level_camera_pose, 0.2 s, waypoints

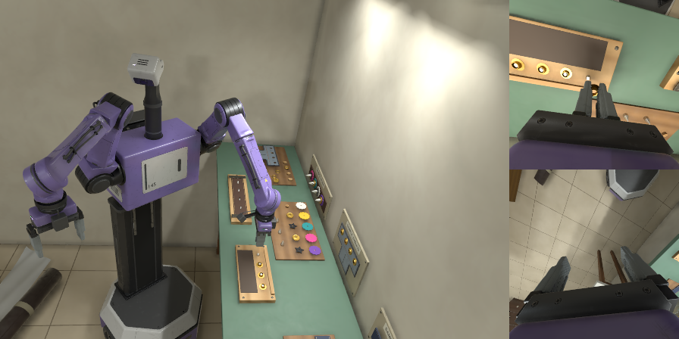R -414 764 719, 0 100 0, 72 0 69, 94. L 146 1020 1053, 0 100 1, -11 -1 99, 14. Base. Camera 1099, 7 55 83, 99 -12 0
R397691430500600500572500569094 L536755513500600501489499599014 B500500500

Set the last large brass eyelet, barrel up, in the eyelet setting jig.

L535762510500600500490500599000
